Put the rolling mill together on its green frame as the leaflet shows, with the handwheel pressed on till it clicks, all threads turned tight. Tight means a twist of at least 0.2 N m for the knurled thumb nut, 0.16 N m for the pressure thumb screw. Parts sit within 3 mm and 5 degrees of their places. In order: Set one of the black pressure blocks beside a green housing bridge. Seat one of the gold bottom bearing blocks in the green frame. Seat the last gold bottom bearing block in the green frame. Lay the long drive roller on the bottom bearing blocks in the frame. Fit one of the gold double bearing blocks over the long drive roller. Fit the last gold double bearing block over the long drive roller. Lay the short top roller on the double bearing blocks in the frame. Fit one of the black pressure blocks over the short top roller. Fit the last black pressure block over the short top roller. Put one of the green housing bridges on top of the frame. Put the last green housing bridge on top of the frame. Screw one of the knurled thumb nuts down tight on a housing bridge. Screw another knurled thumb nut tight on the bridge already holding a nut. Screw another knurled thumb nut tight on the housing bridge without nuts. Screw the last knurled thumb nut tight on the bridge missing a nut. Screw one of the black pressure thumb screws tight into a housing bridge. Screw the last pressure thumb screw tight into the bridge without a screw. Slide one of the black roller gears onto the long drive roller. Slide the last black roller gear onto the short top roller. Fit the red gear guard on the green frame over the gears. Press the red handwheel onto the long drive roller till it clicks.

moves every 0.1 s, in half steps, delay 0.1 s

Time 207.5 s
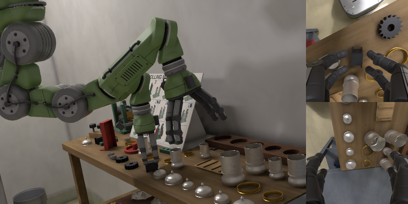C510 R520564495520598495584485552126t518426647i518574647m482574647r482426647e441537515 L483599559500600500493500600036t519526647i518474646m482474647r482526647e411542588

L497512501t500494500i500504500m500505500r500495500
Lt500494500i500504500
Lt500494500i500504500m500505500r500495500
Lt500494500i500504500m500505500r500495500
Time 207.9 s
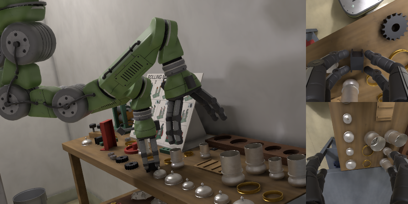C510 R520564495520598495584485552126t518426647i518574647m482574647r482426647e441537515 L483603559500600500493500600028t519521647i518477646m482478647r482522646e411543588

Lt500499499i500504500m500505500r500495500
Lt500501499i500499500m500500499r500498500
Lt500485494i500519493m500519492r500481492
Lt500472487i500536481m500537480r500464480
